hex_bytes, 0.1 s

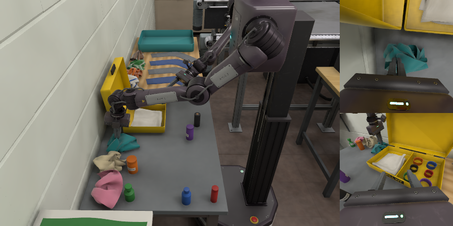R 2 783 1307, -76 42 -50, -55 0 84, 60. L -265 846 994, -13 99 1, 99 13 -3, 3. Base. Camera 905, -1 59 81, 100 2 0

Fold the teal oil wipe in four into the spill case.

8008008008008008007537FC7FB7C0800800800F9D800800800
